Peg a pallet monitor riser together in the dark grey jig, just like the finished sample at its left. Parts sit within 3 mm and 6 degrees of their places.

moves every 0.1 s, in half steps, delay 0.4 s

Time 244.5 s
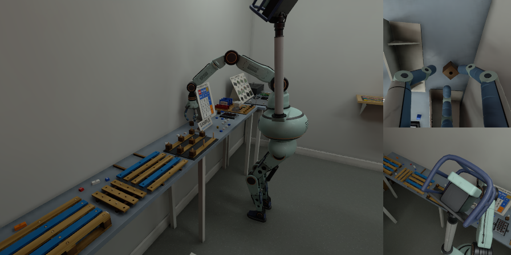C521 R500643661500600500443500582050t500467647i529516647m472516646e569528654

R498512506500520500500
R496514506500526500500
R496518506500528500500
R496522506500524500500
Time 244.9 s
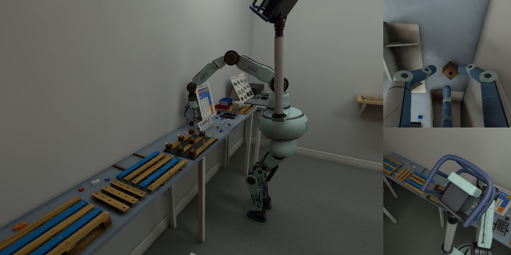C521 R499644662500600500447500585050t500467647i529516647m472516646e569528654

R498528504500514500500
R498528502500506500500
R500518502
hold
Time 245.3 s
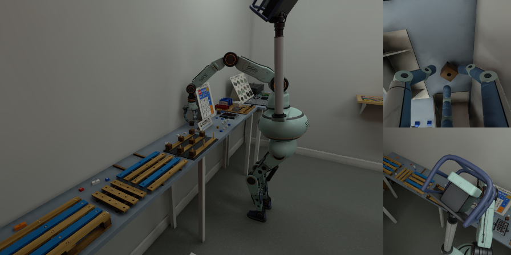C521 R499647663500600500464500593050t500467647i529516647m472516646e568531655

R500500500
Rt500506500i494497500m505497500
Rt500512500i489494500m510494500
Rt500512500i489494500m510494500
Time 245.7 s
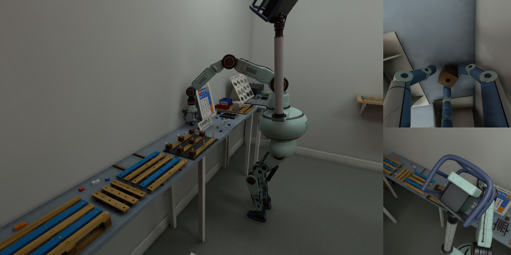C521 R498652663500600500468500595050t500467647i529516647m472516646e566535656

Rt500502499i497498499m503499499
Rt500504498i492496496m507497497
Rt500508496i487493493m513494494
Rt500511495i483491492m516492492
hold
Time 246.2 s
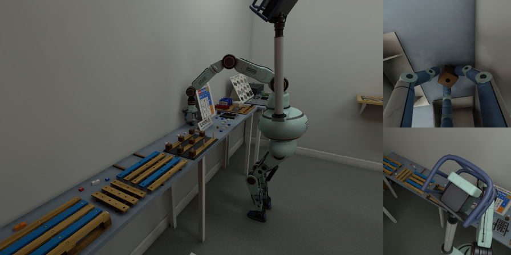C521 R498652663500600500468500595033t500477647i522512647m478512647e566535656

Ri484493493
Rt500505498m516494493
Ri483496493
R500496498m517495494
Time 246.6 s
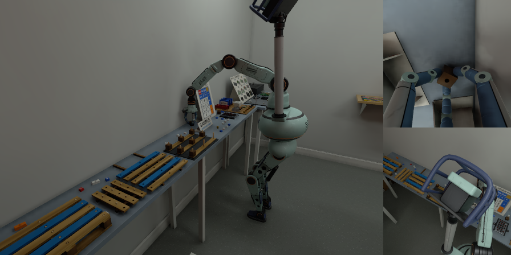C521 R498652663500600500468500595028t500480645i520510646m479511646e566535656

R504484494500498500500i483497493
R508468486500496502500m517496493
R517452468500490502500
R525442451500484500500
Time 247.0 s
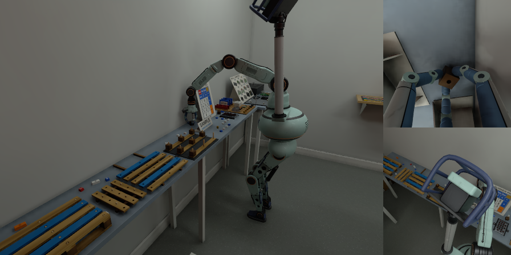C521 R498652663500600500468500595025t500483644i520508645m479509645e566535656

R531440441502480500500i482497492m518497492
R536442431502478502500t500504499
R540452425500478500500i482498492
R542460421500476500500t500503499
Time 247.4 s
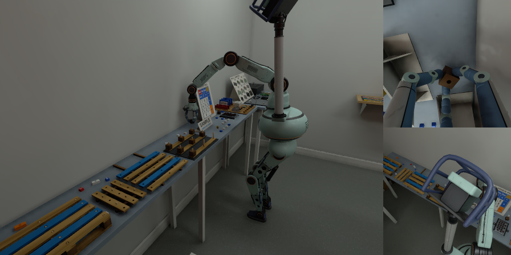C521 R500645660499600500464499593025t500483644i520508645m479509646e569528654

R542474417502476500500
R544484415502478500500
R544494413500480500500m518497492
R546498411500478500500t500502499
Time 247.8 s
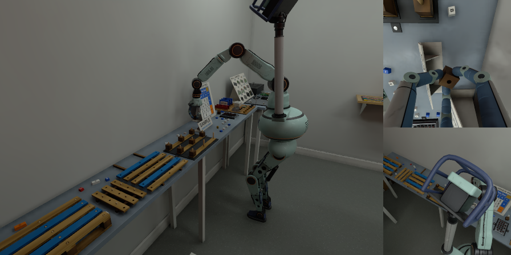C521 R508633645498600501450498586025t500483644i520509645m480509646e577515646

R546504413500478500500i482498492
R546506413500480502500
R544508413502480500500
R544510413502478500500
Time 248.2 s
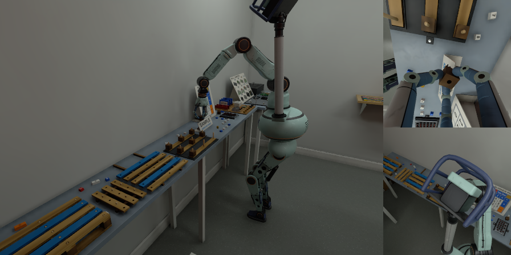C521 R517629626496600502436496576025t500483644i520509645m479510646e583507637

R540512423500480500500t500501499m518498492
R536510433500484500500
R525508451500488500500
R517506468500492500500t500501500i482499492
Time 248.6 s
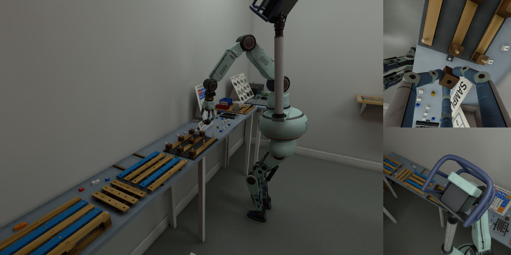C521 R526630610495600502425495566025t500483644i520509645m479510646e587505628

R510504484
Rm519498492
R500500500
hold
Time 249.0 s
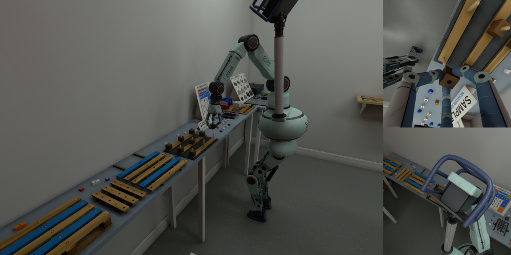C521 R535632593494600503417493555025t500483644i520509645m479510645e589505621

Ri481499492
R500510498500496498500t500500501
R500520498500494494500
R500522500
R500520500t500506496i485493493m515493493
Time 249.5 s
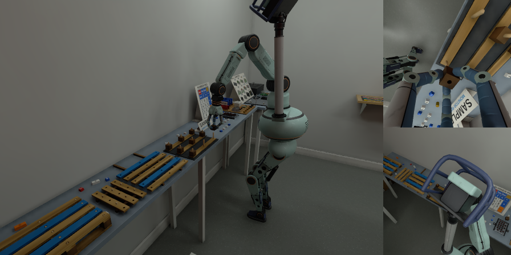C521 R536633591494600503416493553026t500483644i520510645m480510645e589505619

R500518500
R500522500t500505497
R500534500t500504498
R500542500i484495493
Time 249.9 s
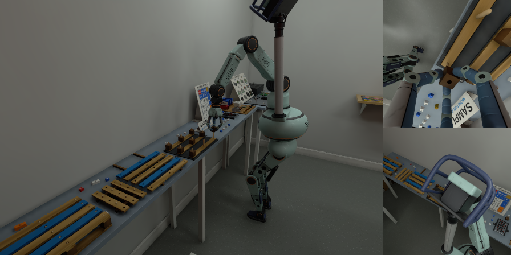C521 R536636590497600503414496551026t500483645i520510645m480510645e587507618

R500542500
R500534500
R502520500m516495493
hold
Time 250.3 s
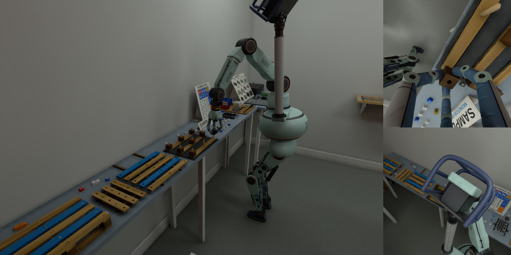C521 R537642590497600503414496551025t500483644i520508645m479509645e584510617

Ri484496493
hold
Rt500503498i488497495m512496495
Rt500501500i496499499m504499499
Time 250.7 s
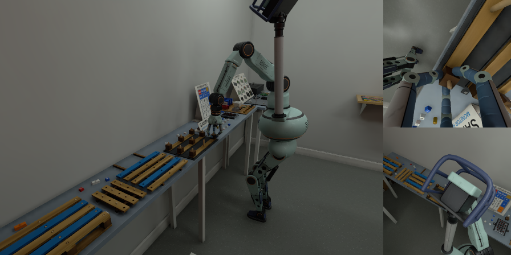C521 R536649590497600503414496551025t500483644i520509645m479509645e581515616

Rt500499500i501500500m499501500
Rt500497500i503501500m497502500
Rt500495500i504502500m496502500
Rt500490501i505505500m494505500
Rt500491502i504505501m496504501
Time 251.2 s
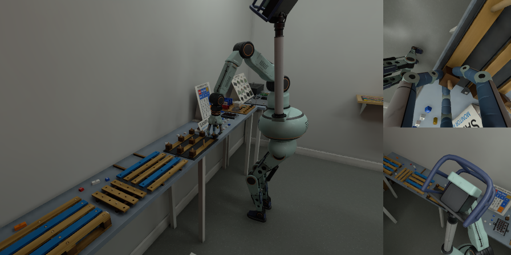C521 R537649590497600503414496551026t500483644i521509645m479509645e581515616

Rt500493502i502504501m498503501
Rt500496502
hold
Ri500501500m500501500
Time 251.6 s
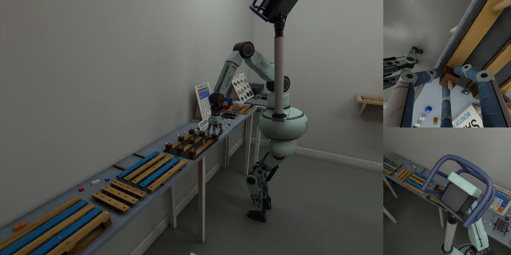C521 R537649590497600503414496551035t500477644i525511646m475512645e581515616

R500498500t500499500
R500494500t500497500i502502500m498502500
R500478500m498501500
R498464502500502500500
R496464512498514500500
R495472526498528500500
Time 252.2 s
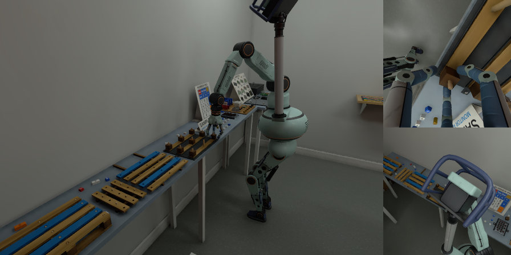C521 R537649590497600503414496551045t500470647i527515646m473515646e581515616

R493474534496534500500
R495476536496534498500
R497478538496534498500
R499478542496536500500
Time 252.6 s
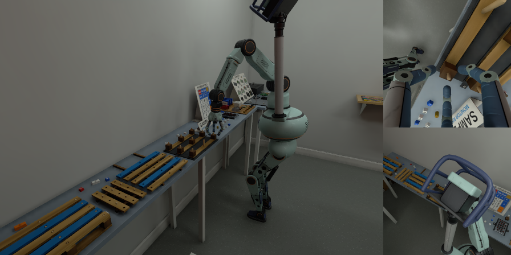C521 R536643591497600503415496553050t500467647i528517647m471516646e584511618

R501480546496536500500
R505482550498536498500
R507486554498536498500
R511488558496536498500
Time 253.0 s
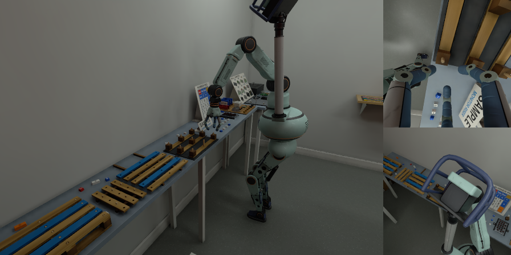C521 R535638598498600501431498573050t500467647i529517647m471516646e586507624

R517492566496536498500
R522494571498536498500
R526498575498534496500
R526500579498534496500
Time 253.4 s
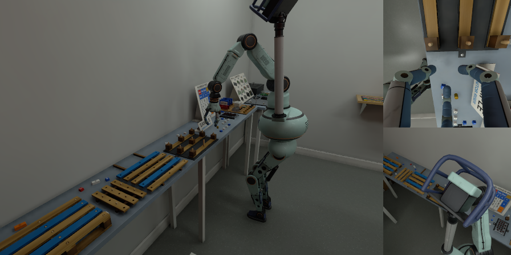C521 R536633610498600498457501590050t500467647i529517647m471516646e589503631

R526502581498536498500
R528502581498536498500
R530502581498536496500
R528500581498536496500
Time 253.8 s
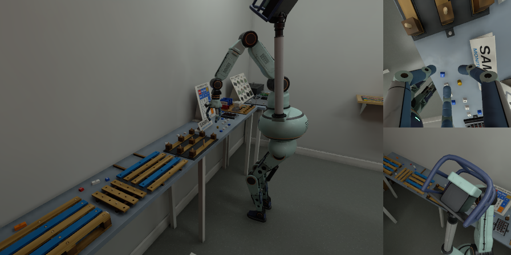C521 R541632625499600496484504599050t500467647i529517647m471516646e592499639

R528500581498534496500
R528502581498534496500
R528502579498536496500
R528502581498536494500
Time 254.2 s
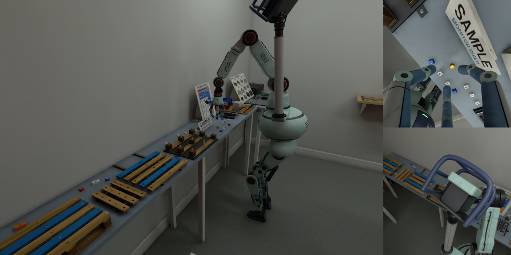C521 R547632643500600494512506599050t500467647i529517647m471516646e596497649

R528500581498536494500
R528500581500534494500
R530502583500534494500
R528502581498536496500
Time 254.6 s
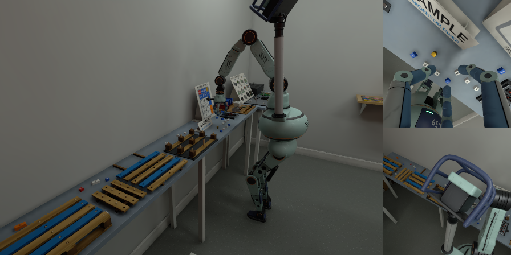C521 R553632661500600491538508592050t500467647i529517647m471516646e599496657

R528500581498536496500
R528500579500534494500
R528502581500536492500
R528502581498536494500
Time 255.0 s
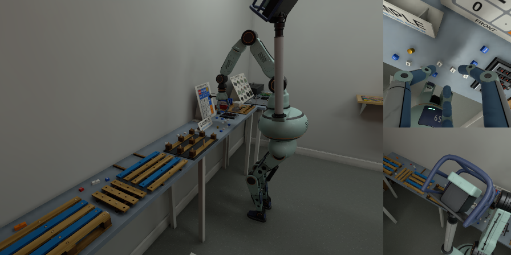C521 R560632679502599489562507578050t500467647i529517647m471516646e602497666

R530502581498536494500
R530502581500534492500
R526502581500534492500
R522502577500536494500
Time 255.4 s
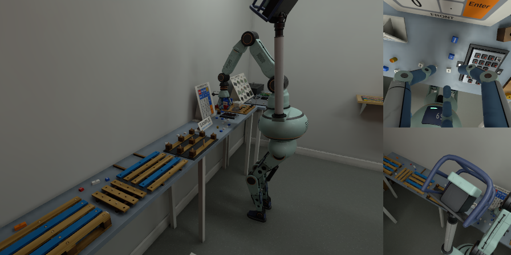C521 R565632694502599487579506561050t500467647i529517647m471516646e604498675

R514506572500536494500
R505510566500534492500
R487518556498534492500
R471524545498534494500
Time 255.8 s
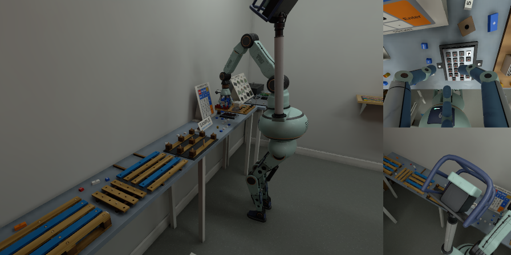C521 R572633714504599485594502534050t500467647i529517647m471516646e606502684

R453530531500532494500
R442532517500528494500
R448526505500520496500
R462518501502512498500
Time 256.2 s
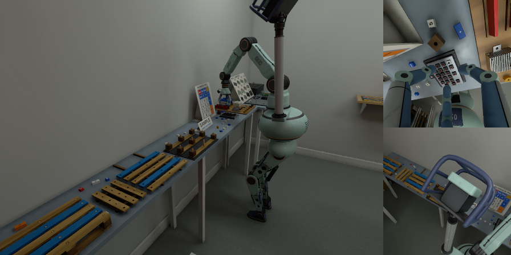C521 R573635729504598482600497507050t500467647i529517647m471516646e605509693

R480510500502506500500
hold
hold
hold
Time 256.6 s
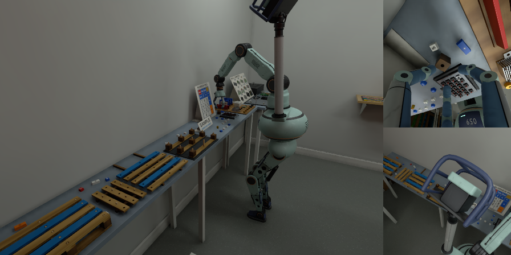C521 R562642733505598481599492486050t500467647i529517647m471516646e598519697

R500520498
R500538498498500500500
R500540500
R500532502
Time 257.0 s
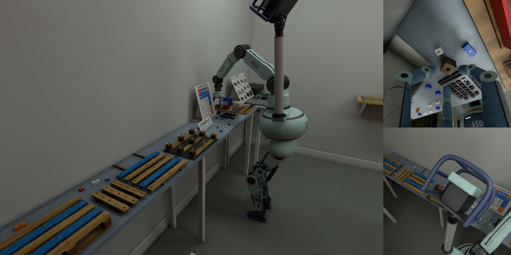C521 R560643733505598481598492484050t500467647i529517647m471516646e597520698

R502520500
hold
hold
Rt500506500i495497500m505497500
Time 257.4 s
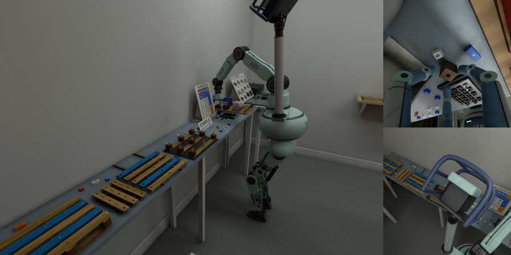C521 R560649733505598480598492484050t500467647i529517647m471516646e595524700

Rt500512500i490494500m510494500
Rt500512500i490494500
Rt500502499i498499499m502499499
Rt500503498i494497497m506497497
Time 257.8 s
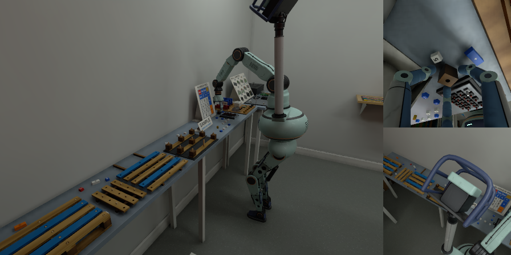C521 R560652733505598480598492484050t500467647i529517647m471516646e595526700

Rt500507496i488493494m512494494
Rt500512495i484491492m516492492
Rt500510496m515493494
Rt500507497i485494493
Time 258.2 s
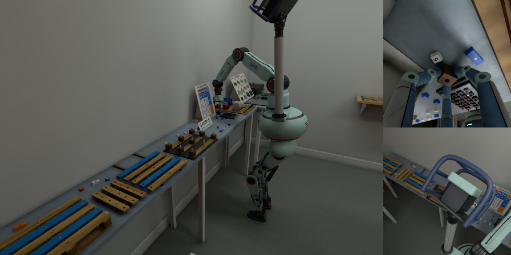C521 R560651733505598480598492484033t500478647i522512647m478512647e595526700

Rt500505498i484495494m515495494
hold
R500498500
R508482498500498500500i484496493m515496494
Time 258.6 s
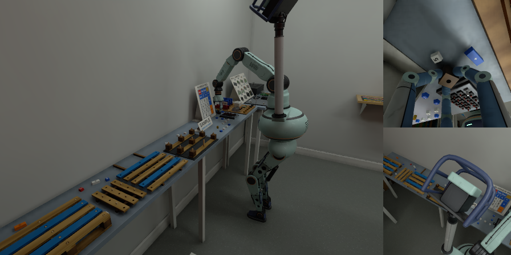C521 R560651733505598480598492484026t500482644i520509645m480509645e595526700

R518460494502494502500
R534440491502484504500
R550430483502476504500m516496494
R549430469502472506500
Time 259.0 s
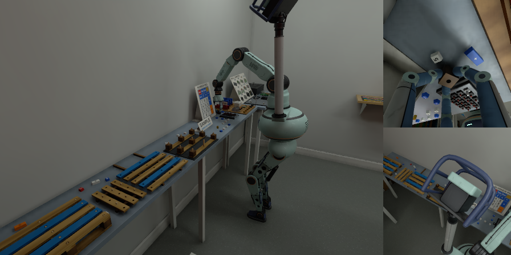C521 R560651733505598480598492484026t500482644i520509645m480509645e595526700

R539434455502466506500i483496493
R521450444502464506500
R505466438500464506500i483497493m517497493
R492478430500464504500
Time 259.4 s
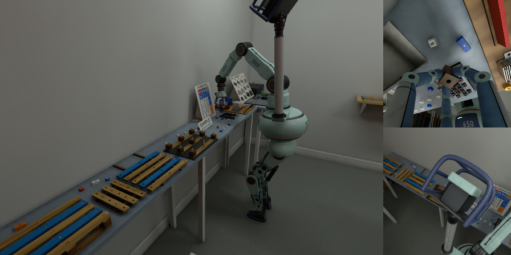C521 R567640731504598483600495495026t500482644i520510645m480509645e601514695

R482486424502464504500
R474492421502466506500
R472496419502466506500
R472498419502464506500t500504499
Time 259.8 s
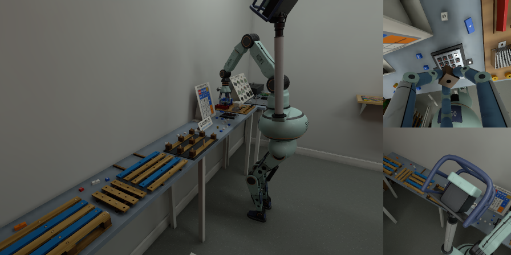C521 R572629721503599485598500517026t500482644i520510645m479509645e608501684

R472496419502464506500m518497492
R472496417502464506500
R470496419502464506500
R470498419502466504500t500503498m517497493
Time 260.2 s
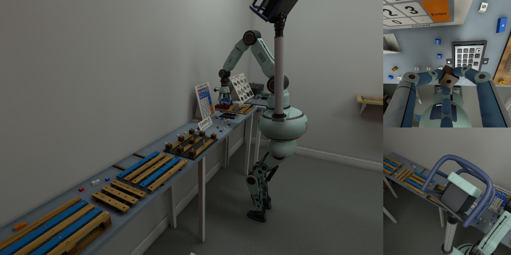C521 R567626702503599488589503546026t500482644i520510645m479510645e608496674

R470496419502466504500
R472496419502464506500
R472498419502464506500t500503499
R472498417502464504500i482497492
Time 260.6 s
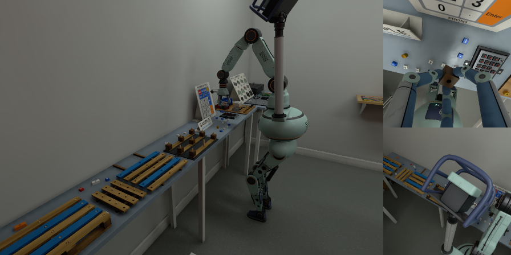C521 R562625687502600491574505567026t500482644i520510645m480510645e607493665

R472498417502464504500m518497492
R472496419504464504500
R470496419504464502500m517498493
R470498417502464502500t500502499
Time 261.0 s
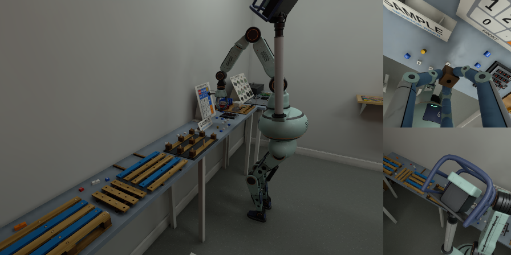C521 R555625667500600494550505586026t500482644i520510645m480510645e605492657

R472498417502464502500
R472496419502466502500m518498492
R472496419504464502500i482498492
R472498419504464502500
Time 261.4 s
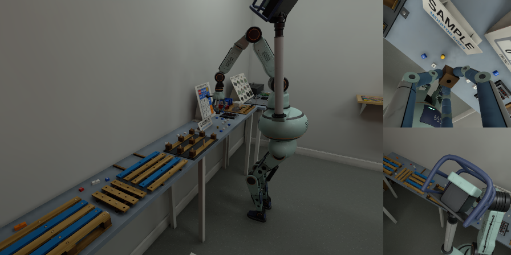C521 R548624649499600497525503597026t500482644i520510645m480510645e602493650

R472498419502464502500m517498493
R472496419502464502500
R472496419504466502500m518498493
R472498419504466502500t500501500
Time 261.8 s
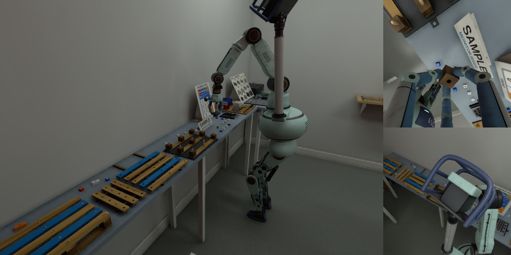C521 R542623631499600500497500600026t500482644i520510645m480510645e599494641

R472498417504464500500
R472498417504464500500
R472502417504464500500
R470506415504464500500
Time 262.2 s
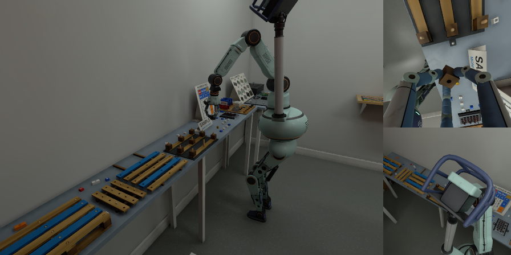C521 R536623613497600503470497595026t500482644i520511645m480510645e595498633

R472512415504464500500
R472518411504464500500
R472524411504466500500
R474530415504468500500
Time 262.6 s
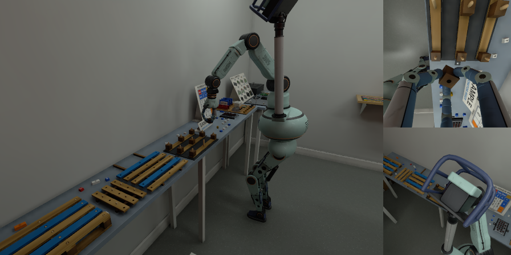C521 R529623595496600505445493583027t500482645i520511645m480510645e590503622

R478532423504470500500
R483526444504478500500
R489518462502486500500
R494510480
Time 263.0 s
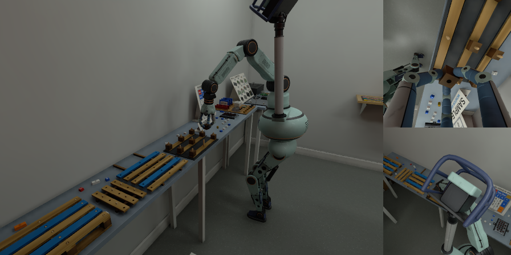C521 R523626576495600508425491565027t500482645i520511645m480510645e585513610

hold
hold
hold
R500508500496498498500
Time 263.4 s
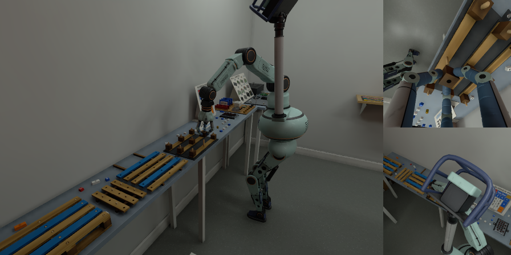C521 R519632562494599510414490551027t500482645i520511645m480510645e581524601

R500518500496496496500
R498522500498498498500
R500520500
R502520500
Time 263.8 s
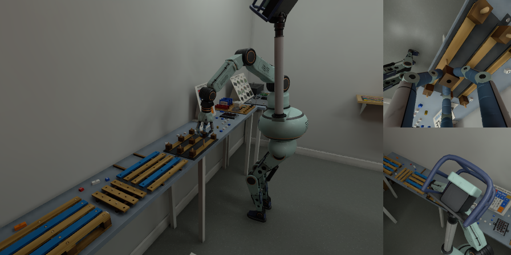C521 R519633562494599510414490550027t500482645i520511645m480510645e581524601

R500522500
R498532500t500501500
R500544500
R502544500
